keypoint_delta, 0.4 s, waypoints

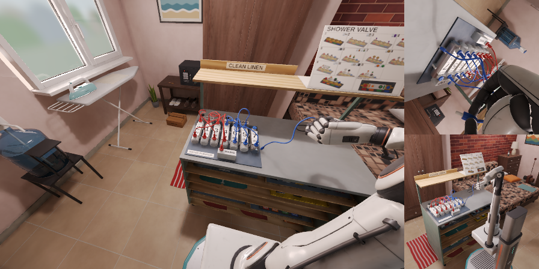R 527 390 503, -3 11 99, -90 43 -7, 0, tips 24 52 154, 26 78 156, 9 64 89, -14 61 79, -32 59 72. Base. Head 14 43. Camera 1541, 0 69 73, 100 0 0

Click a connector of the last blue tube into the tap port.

R512441473510549491506533493t505524487i505477486m500500500r500500500l500500500 B500500500
